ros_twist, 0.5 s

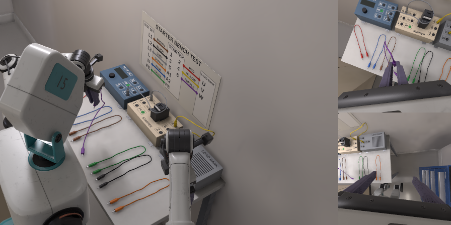R 384 -216 404, 22 17 -96, -13 -97 -20, 128. L 368 389 242, 23 14 -96, 53 -85 0, 13. Base. Camera -58 -731 1309, 43 59 -68, 85 -51 10

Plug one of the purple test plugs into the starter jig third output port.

right_twist: {linear: {x: 0.000, y: 0.000, z: 0.000}, angular: {x: 0.00, y: 0.00, z: 0.00}}
right_gripper: {position: 0.128}
left_twist: {linear: {x: 0.002, y: 0.098, z: 0.194}, angular: {x: 0.30, y: -0.59, z: -0.31}}
left_gripper: {position: 0.000}
cmd_vel: {linear: {x: 0.000, y: 0.000}, angular: {z: 0.000}}
